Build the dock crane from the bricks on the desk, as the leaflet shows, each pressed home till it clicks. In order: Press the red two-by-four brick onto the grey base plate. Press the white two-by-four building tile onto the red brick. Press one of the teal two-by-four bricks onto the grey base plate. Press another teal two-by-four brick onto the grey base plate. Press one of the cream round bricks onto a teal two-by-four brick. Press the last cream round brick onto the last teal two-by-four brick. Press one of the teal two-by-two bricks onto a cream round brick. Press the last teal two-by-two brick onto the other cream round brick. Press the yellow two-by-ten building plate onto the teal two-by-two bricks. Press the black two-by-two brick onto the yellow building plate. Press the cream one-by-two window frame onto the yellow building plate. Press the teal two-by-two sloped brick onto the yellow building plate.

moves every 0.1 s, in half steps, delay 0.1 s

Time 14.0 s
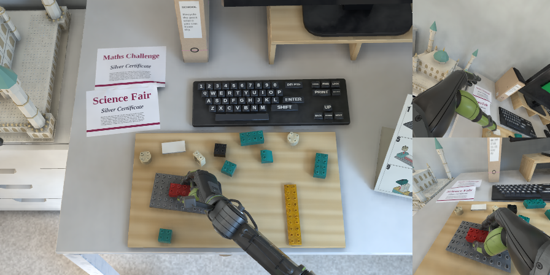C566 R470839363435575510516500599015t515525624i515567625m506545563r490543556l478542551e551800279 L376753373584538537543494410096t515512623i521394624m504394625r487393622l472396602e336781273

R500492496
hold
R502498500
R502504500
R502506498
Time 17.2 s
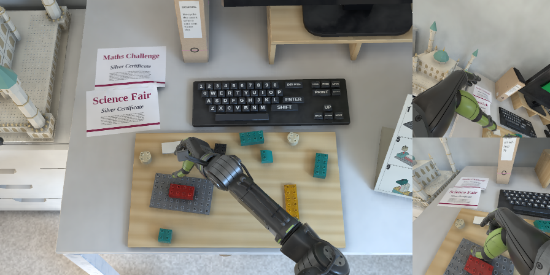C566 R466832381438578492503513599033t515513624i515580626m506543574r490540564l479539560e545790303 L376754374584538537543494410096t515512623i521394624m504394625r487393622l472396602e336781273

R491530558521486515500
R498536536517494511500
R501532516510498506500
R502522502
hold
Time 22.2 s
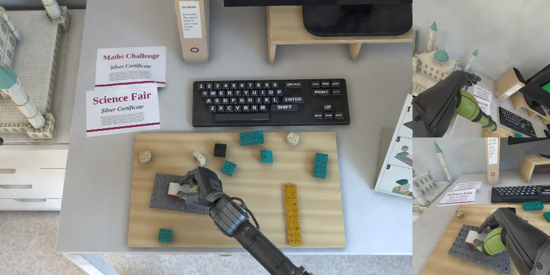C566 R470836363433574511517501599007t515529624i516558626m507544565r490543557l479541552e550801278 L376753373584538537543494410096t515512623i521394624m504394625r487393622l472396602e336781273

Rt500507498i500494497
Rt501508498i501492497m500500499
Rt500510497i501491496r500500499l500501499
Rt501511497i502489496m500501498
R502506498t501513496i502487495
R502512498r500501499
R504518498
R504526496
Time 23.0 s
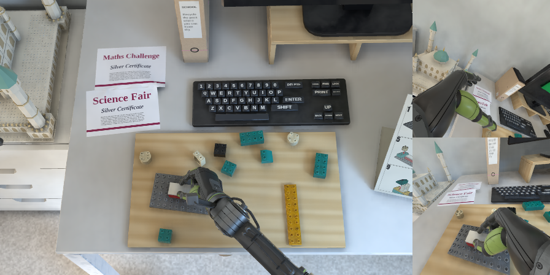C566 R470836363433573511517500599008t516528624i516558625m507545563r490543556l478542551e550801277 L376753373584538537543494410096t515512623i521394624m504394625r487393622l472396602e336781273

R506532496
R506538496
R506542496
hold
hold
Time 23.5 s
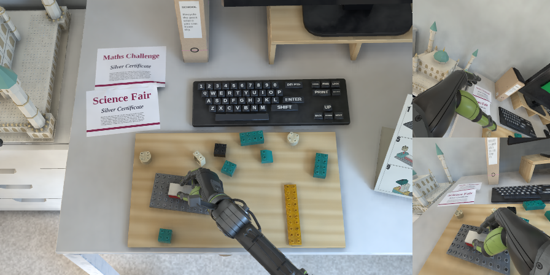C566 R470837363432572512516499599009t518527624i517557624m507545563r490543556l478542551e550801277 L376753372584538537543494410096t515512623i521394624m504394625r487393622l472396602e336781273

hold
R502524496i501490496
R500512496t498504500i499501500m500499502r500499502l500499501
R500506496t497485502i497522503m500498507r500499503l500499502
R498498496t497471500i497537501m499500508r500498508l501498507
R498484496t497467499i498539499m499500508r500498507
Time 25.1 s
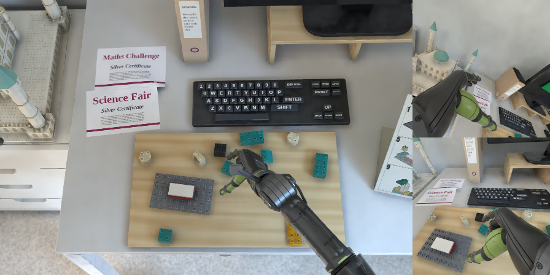C566 R502825368440580500519514597057t515497625i515596625m507544574r490540566l479539559e570782281 L376753373584538537543494410096t515512623i521394624m504394625r487393622l472396602e336781273

R601498517498502496500
R601502517500502496500
R599504517504500498500
R597508515506500500500
R599510515508500500500
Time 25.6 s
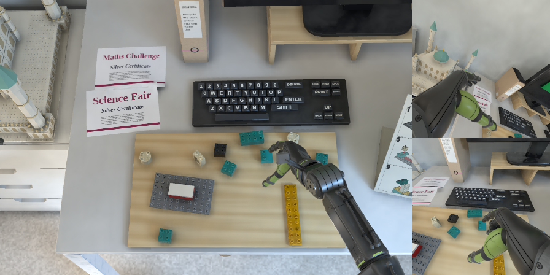C566 R528825373443582500520514597057t515497625i515596625m507544574r490540566l479539559e577773278 L376753373584538537543494410096t515512623i521394624m504394625r487393622l472396602e336781273

R599514515510500500500
R597518515512498499500
R587526514514498501500
R579532512514498501500
R554532507510500502500
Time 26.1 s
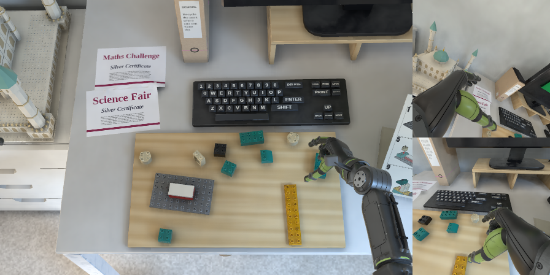C566 R555830378443582507519505598057t515497625i515596625m507544574r490540566l479539559e577774277 L376753373584538537543494410096t515512623i521394624m504394625r487393622l472396602e336781273

R532530502506500500500
R512518499
R502504500
hold
hold
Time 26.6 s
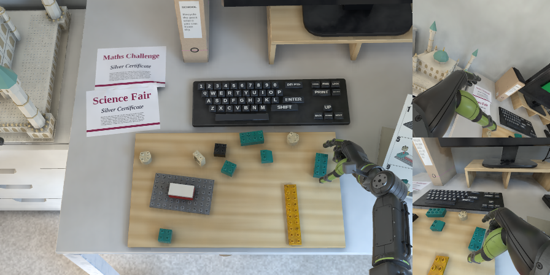C566 R563836379442581511519500598057t515497625i515596625m507544574r490540566l479539559e573779279 L376753373584539537543494410096t515512623i521394624m504394625r487393622l472396602e336781273

hold
hold
hold
R498496498
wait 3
R498506500t500503500i500495500
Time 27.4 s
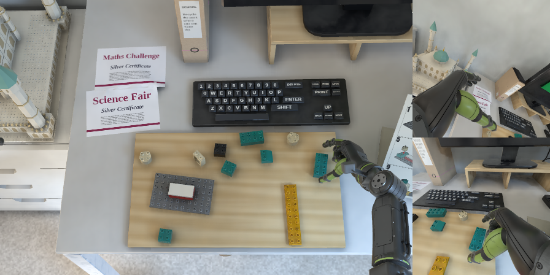C566 R563836379442581511519500598057t515497625i515596625m507544574r490540566l479539559e573778279 L376753373584539537543494410096t515512623i521394624m504394625r487393622l472396602e336781273

R496512500
R494518500t500503500i500495500
R498520498t500503500i500495500
R500516498i500495500
R500510498t500503500i500495500
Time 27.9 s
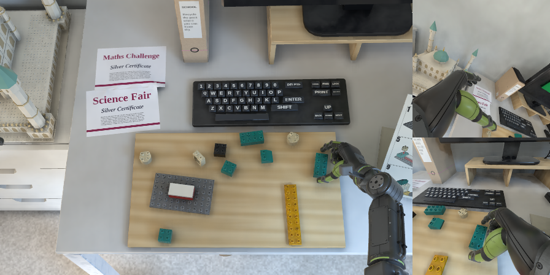C566 R562841379442581511519500598049t515502625i515588625m507544574r490540566l479539559e571781280 L376753373584539537543494410096t515512623i521394624m504394625r487393622l472396602e336781273

R500504498i500495500
Rt500503499i500495500
Ri500495500
Rt500503500i500495500
Ri500497500
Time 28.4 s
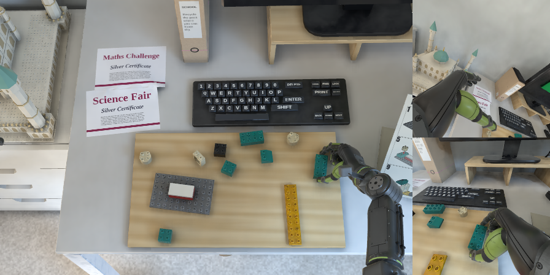C566 R562842379442581511519500598043t515505624i515582625m507544574r490540566l479539559e570781280 L376753373584539537543494410096t515512623i521394624m504394625r487393622l472396602e336781273

Rt501509501i501493500m500500499r500500498l500501499
Rt501515500i501488499m500500497r500500497l501500497
Rt500516499i501486498l501500497
Rt500515499i501485498m500500497r500500497l501500497
Rm500500497r500500497
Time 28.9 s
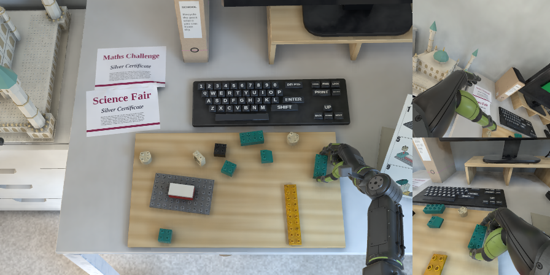C566 R562842379442581511519500598040t515507625i515581625m507544571r490540563l479539557e570781280 L376753373584539537543494410096t515512623i521394624m504394625r487393622l472396602e336781273

R500496500t501515499m500500497r500500497l500500498
R496480498m500500497r500500497l500500498
R488462495
R461454486m500500497r500501497l500501498e531470475
R431458477500498500500e533466470
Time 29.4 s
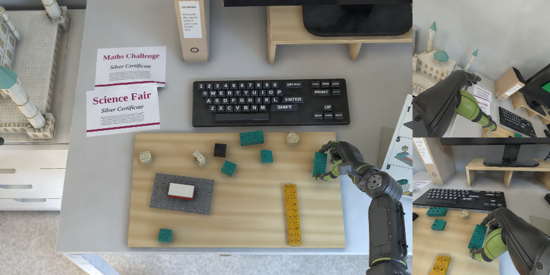C566 R560837379442581511519500598040t515507624i515580625m507544567r491540559l479539554e572780278 L376753373584539537543494410096t515512623i521394624m504394625r487393622l472396602e336781273

R411466474m500500497l500501498e527470475
R403474473m500501498r499501499l500501499
R401480473
R399484471500498502500
R399490471r500501499l500501499
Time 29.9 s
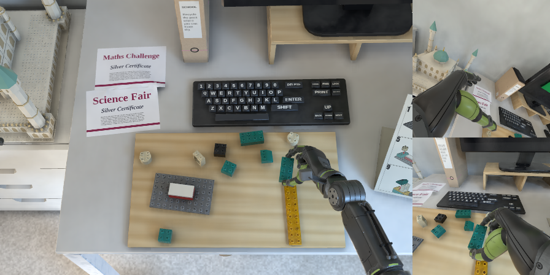C566 R535830372442581510518500598040t515507624i515580625m507545563r490542557l478541552e578772273 L376753373584539537543494410096t515512623i521394624m504394625r487393622l472396602e336781273

R399494471
R401496471500498500500
R401498471
R399502471
R401508471500498500500
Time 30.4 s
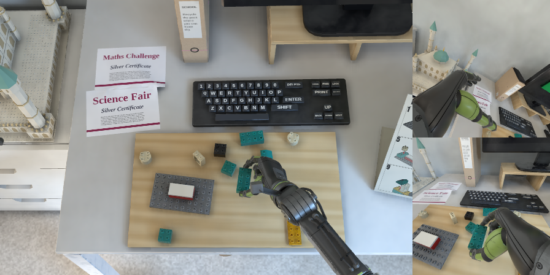C566 R508829365442581510516500599040t515507624i515580625m507545563r490542556l478542551e573781272 L376753373584538537543494410096t515512623i521394624m504394625r487393622l472396602e336781273

R407516472
R417522476
R439528483
R465528488
R486518493
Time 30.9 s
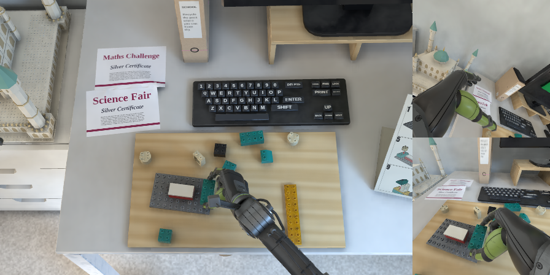C566 R486835360442581509515500599040t515507624i515580625m507545563r490542556l478542551e560796272 L376753373584538537543494410096t515512623i521394624m504394625r487393622l472396602e336781273

R498504498
hold
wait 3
R504498498
hold
hold
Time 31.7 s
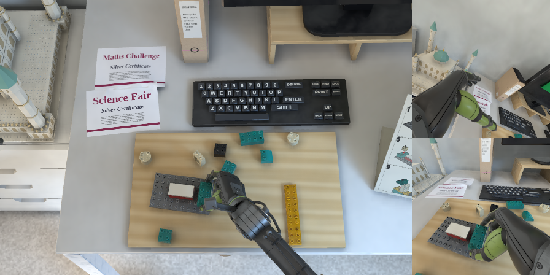C566 R485837360442581509515500599040t515507624i515580625m507545563r490542556l478542551e558797272 L376753373584538537543494410096t515512623i521394624m504394625r487393622l472396602e336781273

hold
R502500502
R502504504
R502506504
R502508502
R500508500
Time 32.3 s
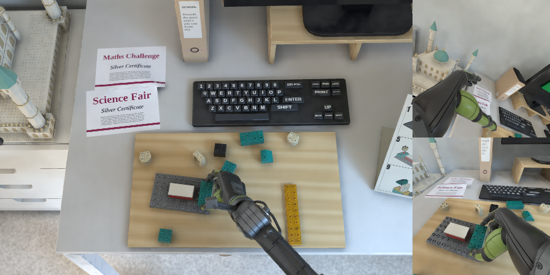C566 R486838360442581509515500599040t515507624i515580625m507545563r490542556l478542551e558798272 L376753373584538537543494410096t515512623i521394624m504394625r487393622l472396602e336781273

R500506498
R502508498
R502508498
hold
hold
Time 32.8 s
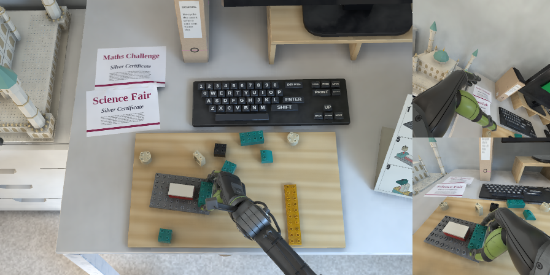C566 R485840361441581509515500599041t516507624i515580625m507545563r490542556l478542551e557798272 L376753373584538537543494410096t515512623i521394624m504394625r487393622l472396602e336781273

hold
R504512498t500526497i503476495l500500501
R504518496t501539492i504463489r500500501
R506526496t501542491i504462489r500501500
R506534496t500543490i504461488
R508540496t501543490
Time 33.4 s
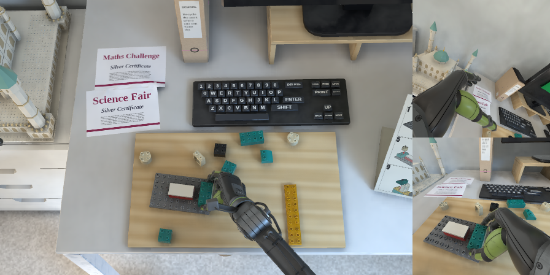C566 R485840361441580510515499599040t517507624i515579625m507545563r490542557l478542551e557798271 L376753373584538537543494410096t515512623i521394624m504394625r487393622l472396602e336781273

R508542496t501543490l501500499
hold
hold
hold
R504522496t499522498i502479497
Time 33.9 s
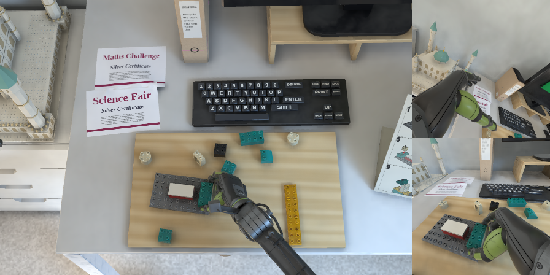C566 R486842361440579510514498599040t520507624i515579625m507545563r490543556l479542551e557798271 L376753372584538538543494410096t515512623i521394624m504394625r487393622l472396602e336781273

R502510496t499500500i499500500
R500504496t499498500i499502500
R498498496t500496500i499503500
R498494496t499492500i499511500m500499503r500499502l500499501
R500488498t498489500i500518500m500499506r500500504l500499503
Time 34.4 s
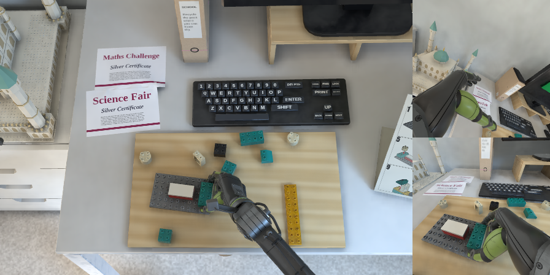C566 R486842360442581509515500599045t519503624i515583625m507545563r490543556l479542551e557799271 L376753373584538537543494410096t515512623i521394624m504394625r487393622l472396602e336781273

R502474500t497494500m500500506r500499504l501498506
R504462502500504500500t497499500i501505500m500500506l500498505
R515454515500518496500t498502500m500500505r500497504l500499502
R527454531498534494500i500498500r500498504l500500502
R536462544498546494500t499501500m500500502r500499504e461522514
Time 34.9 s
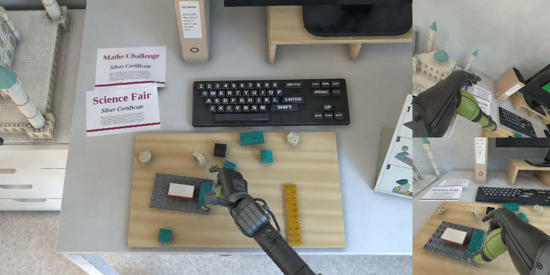C566 R488833363444582514524500597059t516497624i515597625m507544573r490540562l478539556e556799272 L376753373584538537543494410096t515512623i521394624m504394625r487393622l472396602e336781273

R542474552498554492500e447526523
R545482558496558492500r500500502l500500502e435528531
R543488558496560492500e430524541
R543492558494562492500e428516551
R545496560494560492500
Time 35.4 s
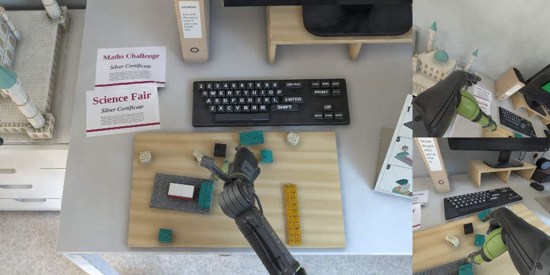C566 R500828378462586535569501573058t515497624i515597625m507544574r490540566l478539559e542805279 L376753373584538537543494410096t515512623i521394624m504394625r487393622l472396602e336781273

R545502562494560492500
R543508560492560494500
R541514556492556496500e450470576
R538518552494552496500e462460578
R530524539496540496500e467468556
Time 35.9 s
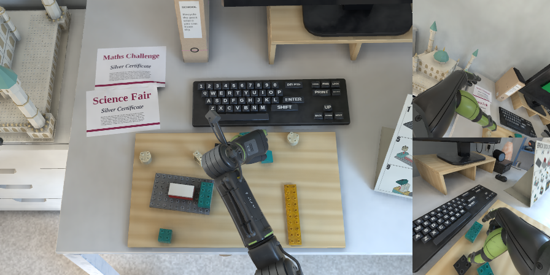C566 R513831395487590543596501527058t515497624i515597625m507544574r490540566l478539559e525803296 L376753373584538537543494410096t515512623i521394624m504394625r487393622l472396602e336781273

R517530523496524498500
R510520510498512498500
hold
hold
hold
R500506500t500505500i500494500
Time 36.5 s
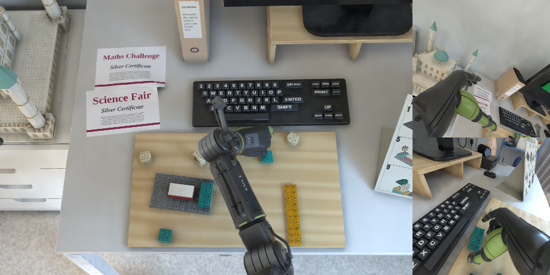C566 R516836399496591542599500511058t515497624i515597625m507544574r490540566l478539559e520798305 L376753373584538537543494410096t515512623i521394624m504394625r487393622l472396602e336781273

R500514504
R500518504t500505500i500495500
R500518502t500505500i500494500
R502516498t500505500
R502512498t500505500i500495500
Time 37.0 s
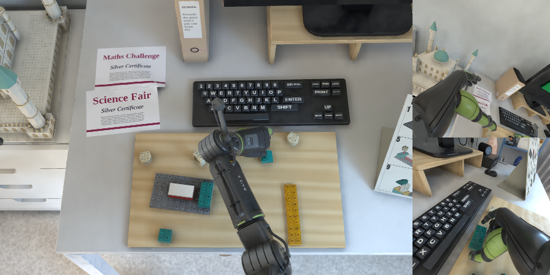C566 R516840400496591542599500511048t515503624i515589625m507544574r490540566l478539559e519798305 L376753373584538537543494410096t515512623i521394624m504394625r487393622l472396602e336781273

Rt500504500i500495500
Rt500504500i500495500
R500498498t500499500i500499500
Rt500505500i500495500r500500499
Rt501511500i501490500m500500497r500500497l501500498
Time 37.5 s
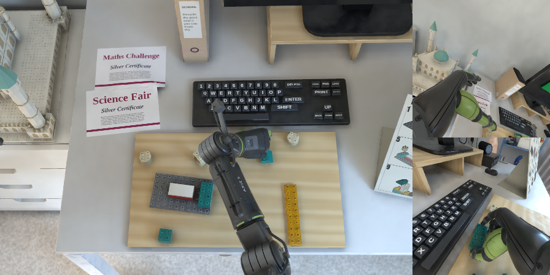C566 R516841400496591542599500511042t515507624i515584625m507544574r490540566l478539559e518798305 L376753373584538537543494410096t515512623i521394624m504394625r487393622l472396602e336781273

Rt501516499i501485499
Rm500500497r500500497l501500497
Rt500515499i501485499m500500497r500500497
R502496498m500500497r500500497l501500498
R500480496500498502500m500500497r500500497l500500498
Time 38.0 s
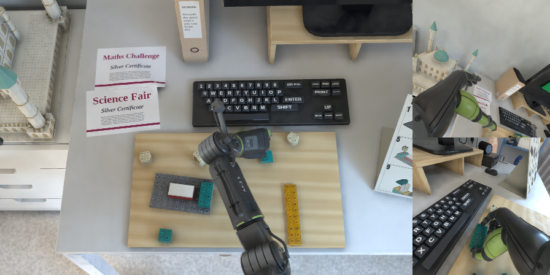C566 R516841400496591542599500511039t515509625i515583625m507544569r490540562l479540556e518798305 L376753373584538537543494410096t515512623i521394624m504394625r487393622l472396602e336781273

R494462492500494502500
R473452481500482500500t501515499m500500497r500500497l500500498
R452454466500468500500
R436460457500458500500m500500497r500501498l500501498e533514472
R426468451500452500500e537512474
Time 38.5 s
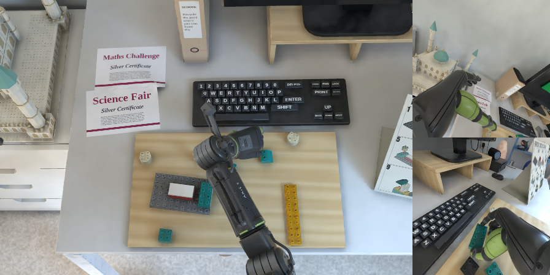C566 R508832395488591540596500528039t515509625i515582626m507544565r491540558l479540553e521800301 L376753373584538537543494410096t515512623i521394624m504394625r487393622l472396602e336781273

R422476450500448500500e529512473
R418482450500446502500m500501499r499501499l500501499e523510473
R418486450500446502500e519506479
R415490448500446500500e517506483
R418496450500446500500r500502499e513504487
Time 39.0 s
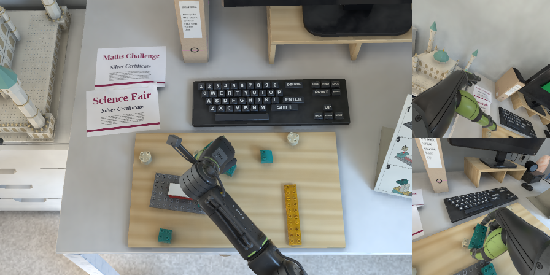C566 R485826382471591530572500569039t515509625i515582626m507545563r490541557l478541552e529803294 L376753373584538537543494410096t515512623i521394624m504394625r487393622l472396602e336781273

R416498450500446502500e512502491
R418504450500448502500e508500494
R420512450500448502500e506500496
R426524455500452502500e502500498
R438534463500460502500
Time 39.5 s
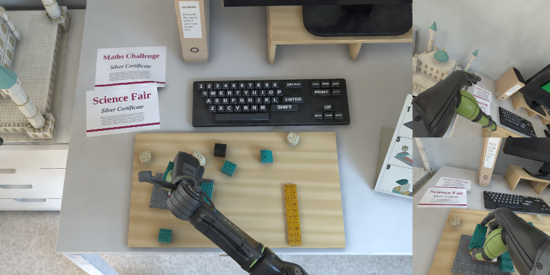C566 R461828369460591513531500595040t515509625i515582626m507545563r490543556l478541551e531804292 L376753373584538537543494410096t515512623i521394624m504394625r487393622l472396602e336781273

R461538476500474502500
R483534489500488502500
R496520496
hold
hold
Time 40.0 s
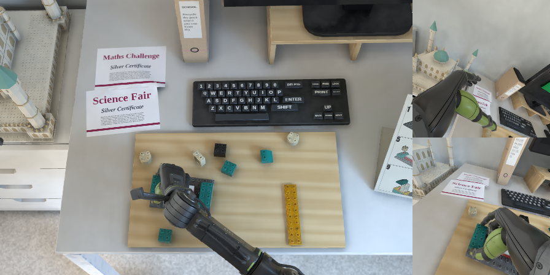C566 R453837364458590506515500599040t515509625i515582626m507545563r490543556l478541551e530805290 L376753373584538537543494410096t515512623i521394624m504394625r487393622l472396602e336781273

hold
R502502500500502500500
R500508500500504500500
R500508500
R502506500
R502506500t502515499i501485498
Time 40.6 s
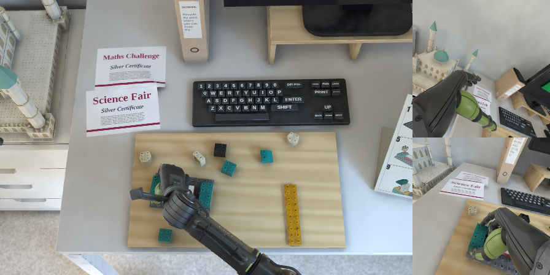C566 R453838365458590507517500599040t515509625i515582626m507545563r490543556l478541551e529805290 L376753373584538537543494410096t515512623i521394624m504394625r487393622l472396602e336781273

R502508498
hold
hold
R504510498t502520498i501481498
R504516498t503532494i503469493m500500501r500500501
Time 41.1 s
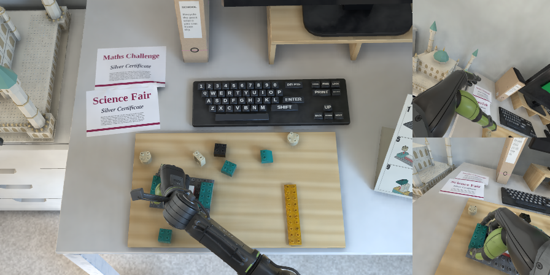C566 R453839365458590507516500599039t515509625i515582625m507545563r490543556l478541551e529805290 L376753373584538537543494410096t515512623i521394624m504394625r487393622l472396602e336781273

R506524496t504541490i505461489
R506532496t503541490i504461489m500500499
R506536496t502542489i503460488m500500499r500500499
R508540498
hold
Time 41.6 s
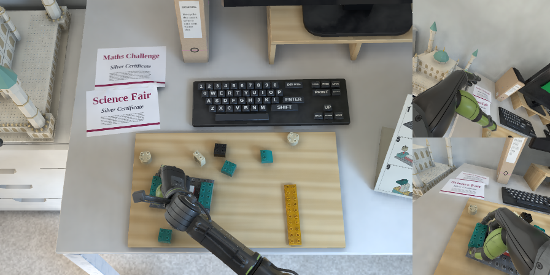C566 R453841365457590508516499599038t518510624i516581625m507545563r490543556l478541551e530806289 L376753373584538537543494410096t515512623i521394624m504394625r487393622l472396602e336781273

R508534496
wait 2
R504520496t499522498i500479497
R502508496t500499500i500499500
R502500498t500498500i500502500e498498506
R500494498t500496500i500503500e500496508
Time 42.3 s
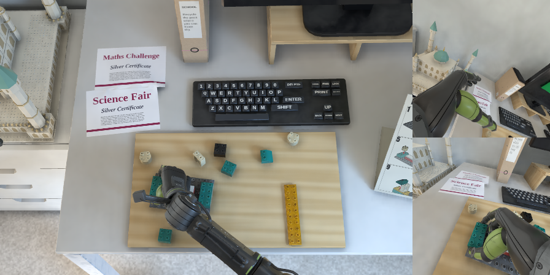C566 R453841365457590507516500599040t519509624i517582625m507545563r490543556l478541551e529806288 L376753373584538537543494410096t515512623i521394624m504394625r487393622l472396602e336781273

R500484496t499495500i500506500m500499503r500499502l500499501
R500478496t498497500i499506500m500499507r500497503l500499504
R502478498t497500500i498502500m500498507r500498506l500499503
R502482500m500500506r500499504l501499505
R502488500t498502500m500500505r500500503l501499504
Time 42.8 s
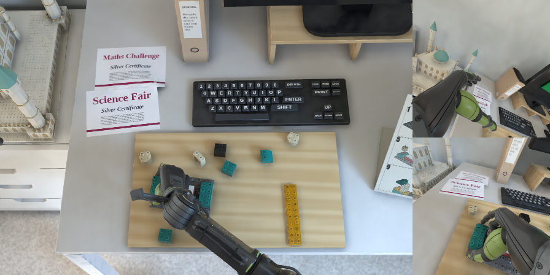C566 R453838365458590507517500599048t517504624i516589625m507543569r490540560l478540554e530805290 L376753373584538537543494410096t515512623i521394624m504394625r487393622l472396602e336781273

Rr500500502l501499504
Rr500500502l500500502
Rr500500502
Rt500506500i500493500r500500503l500500501
Rt500502500i500497500
Rt500509500i500491500m500500499r500501500l500500499
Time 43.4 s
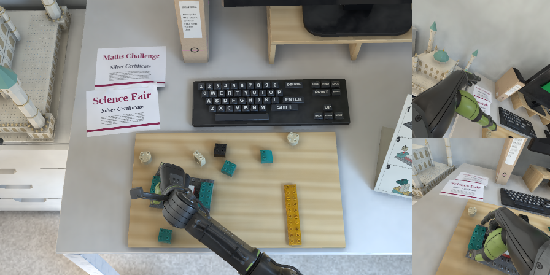C566 R453837365458590507517500599043t515507624i515586625m507543574r490540565l479539559e530805290 L376753373584538537543494410096t515512623i521394624m504394625r487393622l472396602e336781273

Rt500504500i500495500m500500501r499500500l501500500
Rt500504500i500495500m500500501
Rt500503500i500497500r500500501l500500501
Rt500503500
Rt500504500i500501500
Rt500506499i500493499m500500499r500500499l500500499
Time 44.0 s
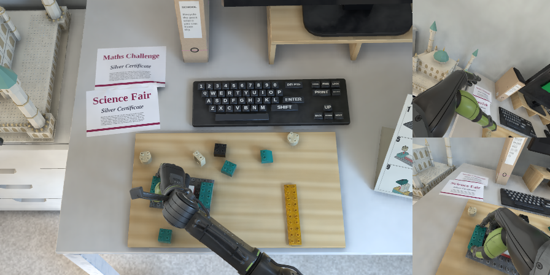C566 R453837365458590507517500599031t515515624i515578625m507543575r490540566l479539560e530805290 L376753373584538537543494410096t515512623i521394624m504394625r487393622l472396602e336781273

Rt501513498i501485498m500500497r500500497l501500497
Rt501518497i502480496
Rt501516498i502482497m500500497r500500497l501501497
Rt500507499i500496499m500500497r500500497
Rt499486502i498516503m500500502r500500502l500500502
Rm500500502r500500502l500499503
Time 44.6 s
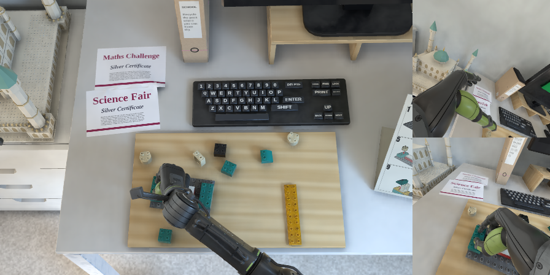C566 R453837365458591507517500599004t516532622i517560622m507543570r490540562l479540556e530805290 L376753373584538537543494410096t515512623i521394624m504394625r487393622l472396602e336781273

hold
Rt499493501i499509501m500500502r500500502l500500502
Rl500500501
Ri499504501
R502508500
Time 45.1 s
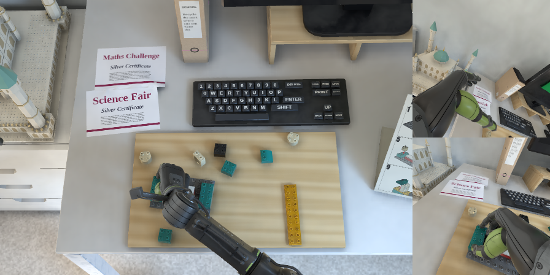C566 R453837365458590507517500599028t515517624i515576625m507543574r490540566l479539560e530805290 L376753373584538537543494410096t515512623i521394624m504394625r487393622l472396602e336781273

R504516500t500501500i500501500
R504522498i500499500
R506530498t499503500i500498500
R506536496
R506542496t497504500
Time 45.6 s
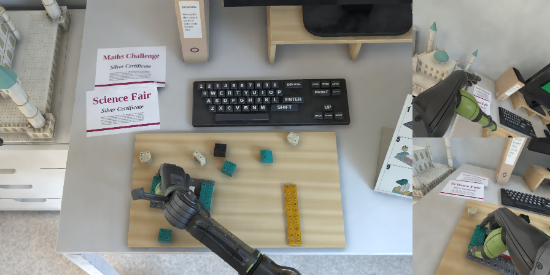C566 R453838365457590508516499599031t517515624i515578626m507543574r490540566l479539560e530805290 L376753373584538537543494410096t515512623i521394624m504394625r487393622l472396602e336781273

Rt496505500
Rt495506500i499498499
Ri499497499
Rt494507500
Rt493507500
R508542496494502494500t493508500i499496500
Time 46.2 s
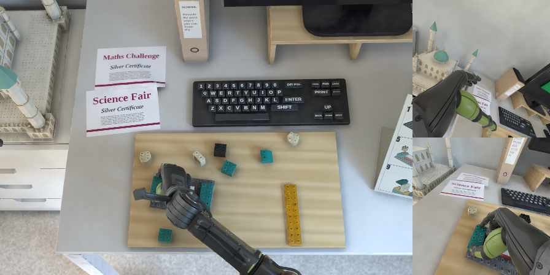C566 R454838365456589507516500599031t518515624i516578625m507543574r490540566l479539560e530805290 L376753372584538537543494410096t515512623i521394624m504394625r487393622l472396602e336781273

R510542496492502494500t492508500
R508540496492502496500t492509500
R510542496492502496500i499495501
Rt492510499
Rt491511499i498494501
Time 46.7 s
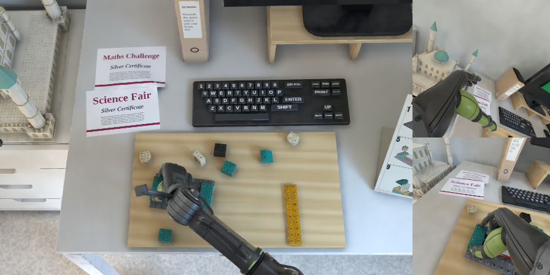C566 R454839365455589504516504599032t517514625i516579625m507543574r490540566l479539560e530805291 L376753372584538538543494410096t515512623i521394624m504394625r487393622l472396602e336781273

Rt490512499i499491500
Ri500489499
R504532496t488500499i500500499
R500518494504502494500t487499499i500502499
R496504494510502494500t486498499i500502499
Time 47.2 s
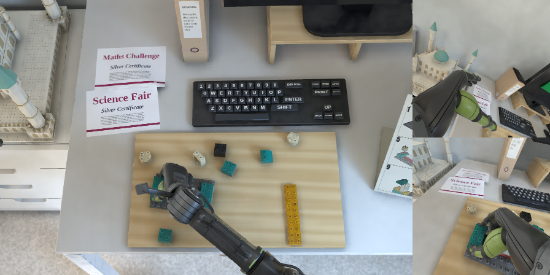C566 R454839365455590502516506599033t518514624i514582626m507543574r490540566l479539560e530804291 L376753373584538537543494410096t515512623i521394624m504394625r487393622l472396602e336781273

R494496496t486496500i500502500
R498492496508500496500t489494499i501502500
R502482496t492493499i501503500
R500472504504498502500t496494499
R491464526503492512500t505497500e507484526
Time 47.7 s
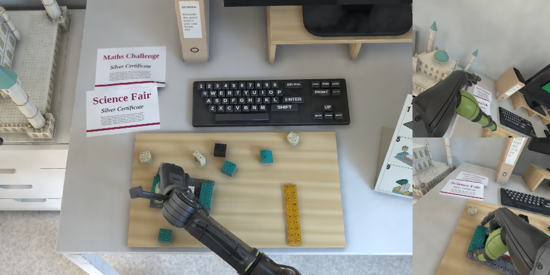C566 R453836365458591507517501599041t505509624i515586625m507543574r490540566l479539560e529805290 L376753373584538537543494410096t515512623i521394624m504394625r487393622l472396602e336781273

R484472549503484520500t509499501
R479486561503480524500t508500501
R477500563501480526500t505500500
R477508563501480528500
R481514559501482526500t501500500
